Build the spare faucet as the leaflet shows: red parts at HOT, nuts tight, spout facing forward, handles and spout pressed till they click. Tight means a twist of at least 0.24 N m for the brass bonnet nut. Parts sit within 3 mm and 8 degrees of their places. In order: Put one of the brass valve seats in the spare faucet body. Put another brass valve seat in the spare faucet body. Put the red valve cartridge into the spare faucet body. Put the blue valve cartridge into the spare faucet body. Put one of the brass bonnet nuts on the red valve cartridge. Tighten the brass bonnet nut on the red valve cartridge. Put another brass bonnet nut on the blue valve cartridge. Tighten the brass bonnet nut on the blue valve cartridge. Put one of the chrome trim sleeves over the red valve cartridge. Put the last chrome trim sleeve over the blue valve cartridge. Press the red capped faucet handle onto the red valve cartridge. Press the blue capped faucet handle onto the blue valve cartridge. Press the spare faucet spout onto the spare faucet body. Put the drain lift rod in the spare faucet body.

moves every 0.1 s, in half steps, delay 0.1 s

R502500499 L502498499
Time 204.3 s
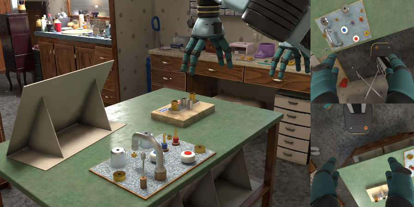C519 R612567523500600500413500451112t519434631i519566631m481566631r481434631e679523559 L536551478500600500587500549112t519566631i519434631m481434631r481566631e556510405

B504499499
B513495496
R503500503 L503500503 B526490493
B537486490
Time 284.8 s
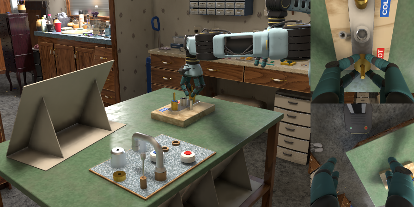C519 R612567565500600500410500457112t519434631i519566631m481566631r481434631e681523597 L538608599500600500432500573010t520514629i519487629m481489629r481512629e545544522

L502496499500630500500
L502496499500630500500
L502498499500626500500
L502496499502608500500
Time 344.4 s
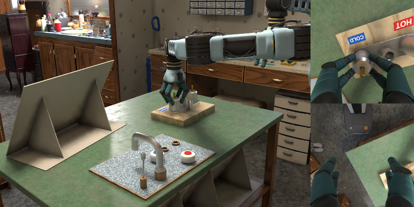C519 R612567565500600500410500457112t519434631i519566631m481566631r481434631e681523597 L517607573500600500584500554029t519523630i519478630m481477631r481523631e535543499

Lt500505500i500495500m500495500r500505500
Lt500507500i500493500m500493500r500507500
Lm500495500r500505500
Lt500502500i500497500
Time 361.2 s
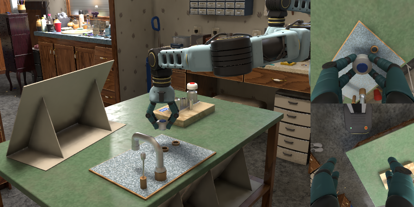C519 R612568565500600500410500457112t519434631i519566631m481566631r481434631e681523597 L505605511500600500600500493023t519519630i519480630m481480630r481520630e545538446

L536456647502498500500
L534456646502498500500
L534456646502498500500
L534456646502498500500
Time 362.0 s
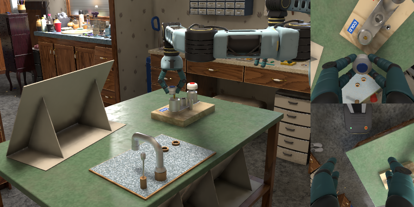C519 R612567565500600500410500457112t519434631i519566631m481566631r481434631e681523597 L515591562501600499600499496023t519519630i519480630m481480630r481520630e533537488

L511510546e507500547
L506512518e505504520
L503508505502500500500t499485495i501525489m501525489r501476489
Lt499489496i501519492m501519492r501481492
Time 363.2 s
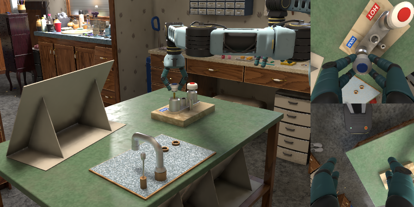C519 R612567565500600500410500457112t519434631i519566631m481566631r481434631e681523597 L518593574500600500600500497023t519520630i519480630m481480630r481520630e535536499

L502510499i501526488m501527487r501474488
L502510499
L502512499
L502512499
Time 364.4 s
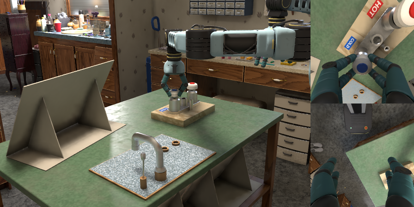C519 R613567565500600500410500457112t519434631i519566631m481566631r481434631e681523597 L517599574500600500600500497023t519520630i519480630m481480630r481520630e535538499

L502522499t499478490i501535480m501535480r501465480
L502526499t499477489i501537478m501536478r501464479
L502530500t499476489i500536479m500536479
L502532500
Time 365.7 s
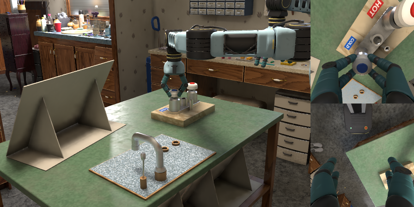C519 R612567565500600500410500457112t519434631i519566631m481566631r481434631e681523597 L517599574500600500600500497022t519519629i519481630m481481630r481519629e535539499

hold
hold
L502494500t500487495i500520492m500520492r500480492
L502496500t500500499i500501500m500501500r500501500
Lt500502500i500498500m500498500r500502500
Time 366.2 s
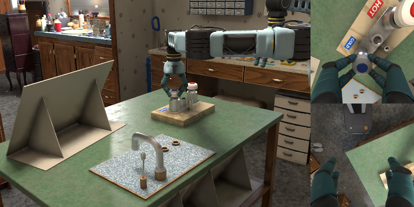C519 R612567565500600500410500457112t519434631i519566631m481566631r481434631e681523597 L517599574500600500600500497022t519519629i519480630m481481630r481520630e535539499

Lt500503500i500496500m500496500r500503500
L504496499t499506500i500493500m500493500r500506500
Lt499508501i500491501m500491501r500508501
Lt499507501i500494501r500508501
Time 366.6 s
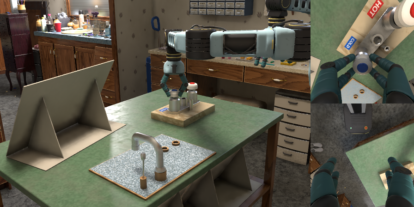C519 R612567565500600500410500457112t519434631i519566631m481566631r481434631e681523597 L517599574500600500600500497031t519524630i519476630m481476630r481524630e535538499

Lt500503501m500496501r500504501
Lm500499500r500501500
L502494499
L502474499
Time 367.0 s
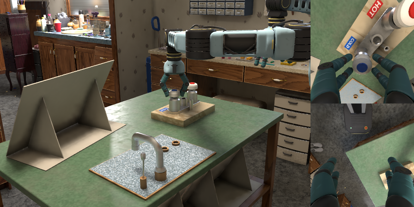C519 R612567565500600500410500457112t519434631i519566631m481566631r481434631e681523597 L517599574500600500600500497043t519530631i519470631m481470631r481530631e535538499

L501452494500494500500
L499440471500472500500
L494442443500444500500
L489456411500414500500
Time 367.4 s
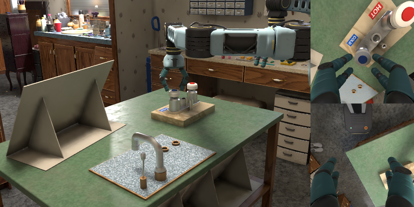C519 R612568565500600500410500457112t519434631i519566631m481566631r481434631e681523597 L517591571500600500600500506043t519530631i519470631m481470631r481530631e535537497

L484472389500392500500t500495500i500505500m500505500r500495500
L481484376498380500500
L482492374498374500500t500499500i500501500m500501500r500499500
L482496372498374500500t500494499i500509498m500509498r500491498
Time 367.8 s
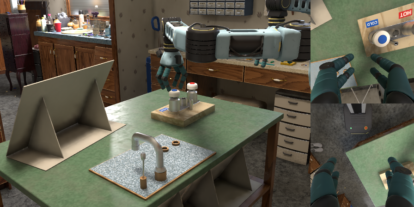C519 R612567565500600500410500457112t519434631i519566631m481566631r481434631e681523597 L513586549500600501569500572036t519526631i519474631m481474631r481527631e534536475

L482498372498374500500t499500500i500501500m500501500r500499500
L482498372500374500500t500495499i500508498m500508498r500492498
L482498372500374498500t500502501i500497501m500498501r500502501
Re498500500 L482498372500374498500i500497501e543508410
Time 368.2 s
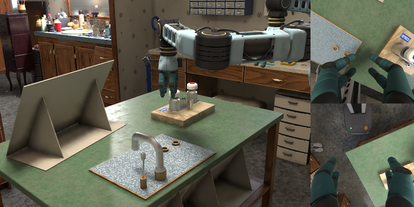C519 R612567565500600500410500457112t519434631i519566631m481566631r481434631e681523597 L510586530499600501509499600028t519523630i519479630m481479630r481522630e538537461

L482498372499374498500e547512417
L482498374498372500500
L482498374498372500500
L482498372498374500500m500499500
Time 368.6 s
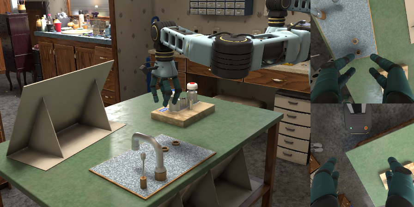C519 R612567565500600500410500457112t519434631i519566631m481566631r481434631e681523597 L506586508500600501437499578034t519525631i519475631m481476631r481525631e546538444

L482498372498374500500e556510442
L482498372498374500500e551510451
L482498374498374500500e550510457
L480500372498374500500e549502461
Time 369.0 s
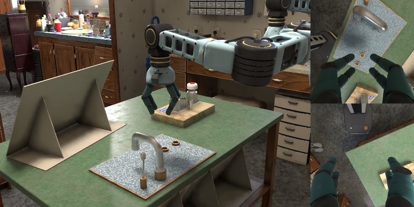C519 R612567565500600500410500457112t519434631i519566631m481566631r481434631e681523597 L503585485500600501401500512034t519525631i519475631m481475631r481525631e556540433

L481502376498378500500e543506469
L485508387498390500500
L488516406500406500500
L492522434498436500500
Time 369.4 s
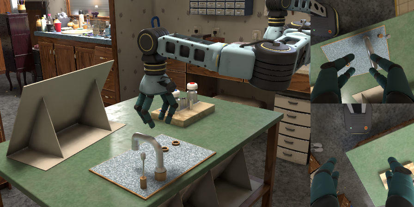C519 R612567565500600500410500457112t519434631i519566631m481566631r481434631e681523597 L499586464500600501418500443034t519525631i519475631m481475631r481525631e565541427

L497522462498462501500
L500516484498484501500
hold
L503502497500498500500
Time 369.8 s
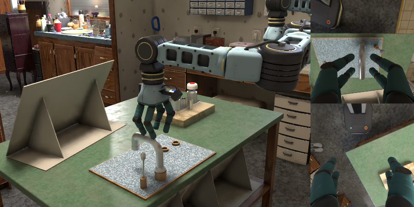C519 R612568565500600500410500457112t519434631i519566631m481566631r481434631e681523597 L498590458500600500433500426034t519525631i519475631m481475631r481525631e567541425

hold
hold
hold
L502518500
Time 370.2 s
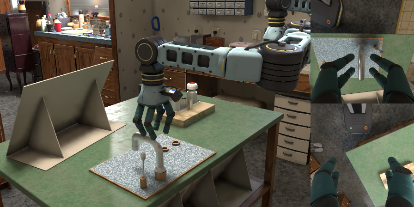C519 R612567565500600500410500457112t519434631i519566631m481566631r481434631e681523597 L498590458500600500434500425034t519525631i519475631m481475631r481525631e568541425

L501538502e498510501
L499552504e500514502
L499556504e497516503
L501546504
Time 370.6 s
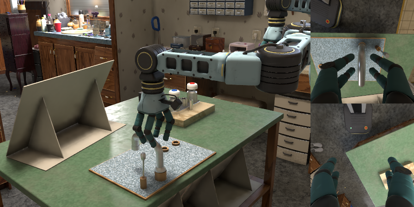C519 R612567565500600500410500457112t519434631i519566631m481566631r481434631e681523597 L498597458500600500434500425034t519525631i519475631m481475631r481525631e567542425

L501536502t500494500i500505500m500505500r500495500
L502520500
L502510500t500494500i500506500m500505500r500495500
L502504500t500494500i500506500m500505500r500495500
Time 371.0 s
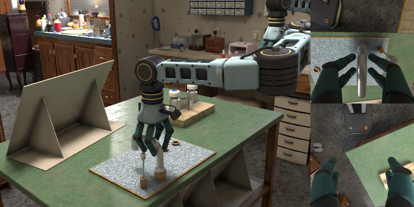C519 R612567565500600500410500457112t519434631i519566631m481566631r481434631e681523597 L497603459500600500433500425025t519520631i519479631m481479631r481521631e567543426

Lt500494500i500505500m500505500r500495500
L502500499t500494500i500505500m500505500r500495500
Lt500500499i500501499m500505500r500495500
Li500501499m500505500r500495500
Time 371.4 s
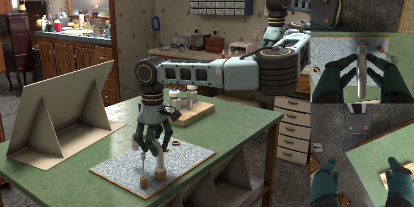C519 R612567565500600500410500457112t519434631i519566631m481566631r481434631e681523597 L497604459500600500433500425018t519516632i519482632m481484631r481516631e567543426

Lm500505500r500495500
Lt500493498i500508498m500505498r500495498
Lt500486495i500519493m500514493r500486493
L505492497503500503500t500480492i500528487m500522487r500478487
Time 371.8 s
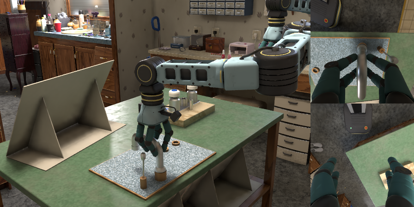C519 R612567565500600500410500457112t519434631i519566631m481566631r481434631e681523597 L497604459500600500433500425017t519516631i519483631m481490630r481510630e567543426

L507484496505500505500t500480491i500529485m500521487r500480487
L507472496505500505500i500529485m500518489r500482489
L507464498
L504460499
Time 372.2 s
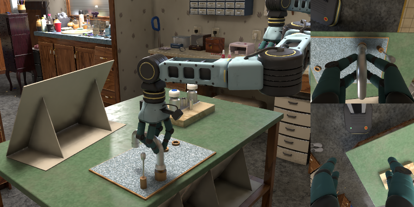C519 R612567565500600500410500457112t519434631i519566631m481566631r481434631e681523597 L498601458498600502433500425014t519514630i519483631m481494628r481505627e569543425

L502464500
L502476499
hold
hold
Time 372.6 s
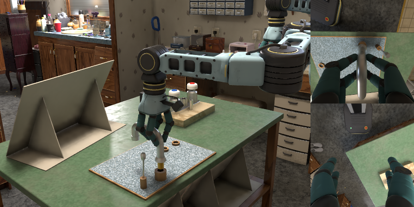C519 R612567565500600500410500457112t519434631i519566631m481566631r481434631e681523597 L498596458498600502433500425014t519514630i519483631m481494628r481505627e569542425

hold
L505474512e495504503
L510452527
L517442566
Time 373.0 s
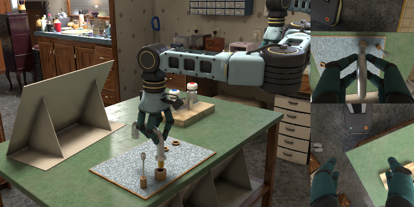C519 R612567565500600500410500457112t519434631i519566631m481566631r481434631e681523597 L498594459498600502434500425014t519514630i519483631m481494628r481505627e569542425

L524448603500498500500
L529458631e454494530
L530466644e440496543
L533470648502498500500e436494550
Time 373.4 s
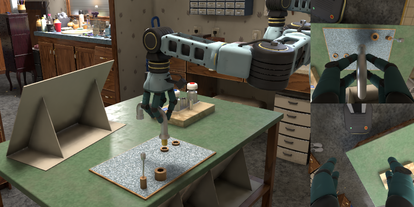C519 R612568565500600500410500457112t519434631i519566631m481566631r481434631e681523597 L502585481497600502434500425014t519514630i519483631m481494628r481505627e561541430

L533472650e431494561
L535472649
L535472649
L535472651
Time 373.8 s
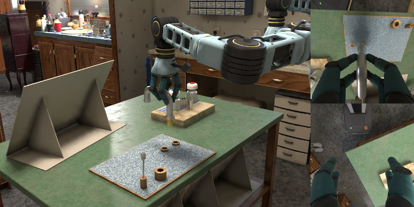C519 R612567565500600500410500457112t519434631i519566631m481566631r481434631e681523597 L508580507497600502435500424014t519514630i519483631m481494628r481505627e548539442

L533472650502498500500
L533474650
L533472650
L535472651503500503500
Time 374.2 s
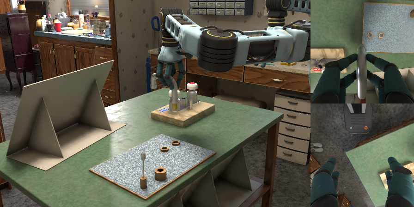C519 R612568565500600500410500457112t519434631i519566631m481566631r481434631e681523597 L512576531497600502435500424014t519514630i519483631m481494628r481505627e540536456

L535472651
L535472649
L535472649e496480641
L535474649502498500500e511472647
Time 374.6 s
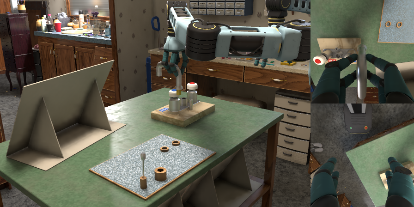C519 R612567565500600500410500457112t519434631i519566631m481566631r481434631e681523597 L518572557497600502435500424014t519514630i519483631m481494628r481505627e534533479

L534478646e525476642
L529494631503498503500
L525520609
L518554570
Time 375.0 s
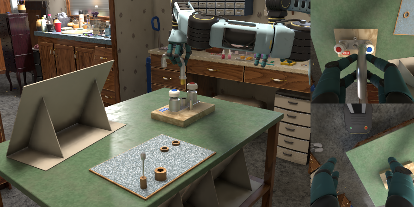C519 R612567565500600500410500457112t519434631i519566631m481566631r481434631e681523597 L523570584497600502436500423014t519514630i519483631m481494628r481505627e538530509

L509576537
L503572511
L502556500
L500532498
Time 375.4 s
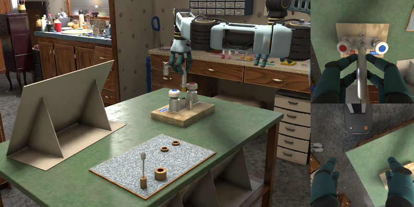C519 R612567565500600500410500457112t519434631i519566631m481566631r481434631e681523597 L524582589497600503436500423014t519514630i519483631m481494628r481505627e539533512

Lt500482492i500530485m500519489
L502502499
hold
hold
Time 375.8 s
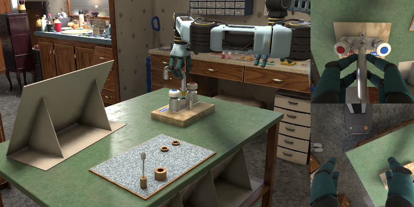C519 R612567565500600500410500457112t519434631i519566631m481566631r481434631e681523597 L524585589496600503436500423014t519514631i519484631m481494628r481505627e539535512

hold
L505500497t500475487i500538476m500527481r500474482
L505504495501502502500t500474486i500539474m500528479r500473480
L505508495i500540474m500529479r500472480
L503510495501502502500i500540473
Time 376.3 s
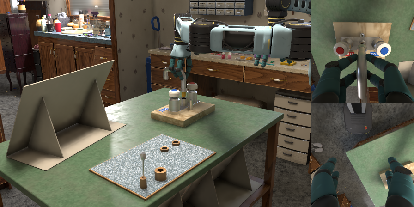C519 R612567565500600500410500457112t519434631i519566631m481566631r481434631e681523597 L524586589496600504436500423014t519514630i519484631m481495628r481505627e539535511

L503510497
L502510499
L504512499
L504512499
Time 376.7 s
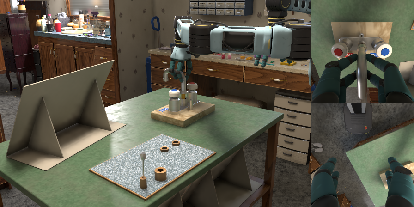C519 R612567565500600500410500457112t519434631i519566631m481566631r481434631e681523597 L524588589495600504435500424014t519514630i519484631m481495628r481505627e538536510

L504512499
L502510499
L502510499
L502512499
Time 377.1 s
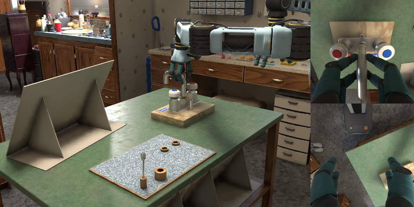C519 R612567565500600500410500457112t519434631i519566631m481566631r481434631e681523597 L524590589495600504435500424014t519514630i519484631m481495628r481505627e538537511

L502512499
L502512499
L502512499
L502512499
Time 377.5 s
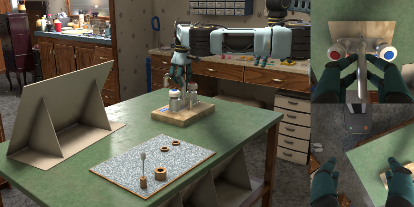C519 R612567565500600500410500457112t519434631i519566631m481566631r481434631e681523597 L524593589495600504435500424014t519514630i519484631m481495628r481505627e538538511

L505512497
L502518499
L502522499
L500526498
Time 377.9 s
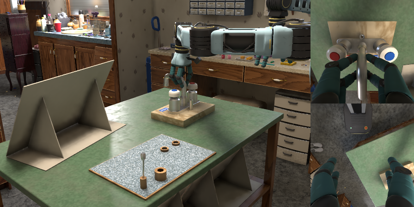C519 R613567565500600500410500457112t519434631i519566631m481566631r481434631e681523597 L524594589495600504435500424013t519514630i519484631m481495628r481505627e539538511

L502528499t500473485i500539474m500528479
L500500500500500500500
hold
hold
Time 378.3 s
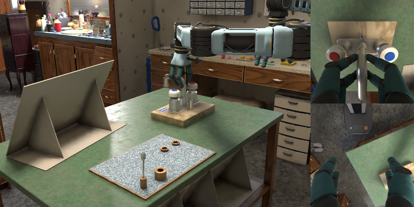C519 R613568565500600500410500457112t519434631i519566631m481566631r481434631e681523597 L524594589496600504435500424013t519514630i519484630m481495628r481505627e539539511

hold
hold
hold
L504494499
L505490497
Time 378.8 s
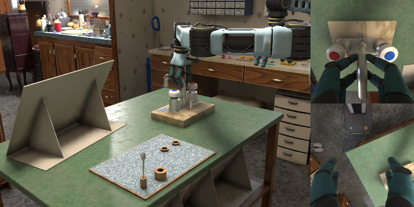C519 R612567565500600500410500457112t519434631i519566631m481566631r481434631e681523597 L524594589496600504435501424014t519514630i519484630m481495628r481505627e539538511

L504488499
hold
hold
L504494499t499479490i500531483m500522486r500478486
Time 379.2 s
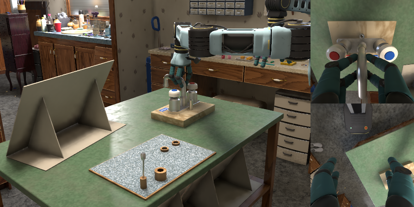C519 R612568565500600500410500457112t519434631i519566631m481566631r481434631e681523597 L524593589496600504435500424014t519514630i519484631m481495628r481505627e538538510

L504496499t500493497i500512496m500508496r500492496
Lt500501500i500499500m500499500r500501500
L504494499t500503500i500497500m500497500r500503500
Lt500504500i500495500m500496500r500504500
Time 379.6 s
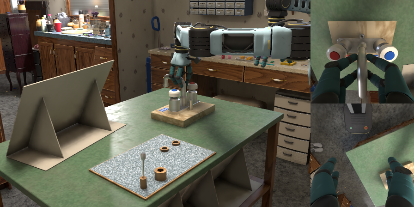C519 R612567565500600500410500457112t519434631i519566631m481566631r481434631e681523597 L524593589496600504435501424019t519517631i519482631m481493628r481507628e538538510

Lt500509500i500490500m500486502r500514502
Lt500509500i500494500m500485502r500517502
Lt500505500m500487502r500514502
hold
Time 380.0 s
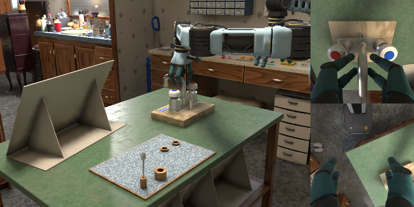C519 R612567565500600500410500457112t519434631i519566631m481566631r481434631e681523597 L524593589496600504435500424034t519525631i519475631m481481630r481520630e538538510

L503494497m500496501r500503501
L503472497
L503444497500502502500
L502426492500504502500
